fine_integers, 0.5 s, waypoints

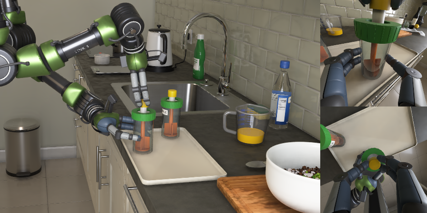R 492 -197 158, 17 -14 -98, -29 -95 9, 17, tips 0 -17 144, 12 16 146, -12 17 146. L 487 -197 55, 79 -59 -17, -60 -80 0, 51, tips 0 34 145, 12 -34 146, -12 -34 146. Camera 225 -1434 501, 24 93 -27, 97 -24 4
49152,-19661,15766,29818,-4313,2838,1668,0,-1737,14421,1151,1564,14634,-1151,1717,14601,48707,-19663,5530,20306,-6685,17003,5054,0,3364,14488,1152,-3408,14616,-1152,-3391,14604

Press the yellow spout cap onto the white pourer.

49205,-19657,15622,29817,-4313,2854,134,0,919,13067,1152,-779,13487,-1151,-641,13438,48694,-19661,5557,20293,-6679,17013,3591,0,-85,13353,1152,-391,13652,-1152,-375,13644
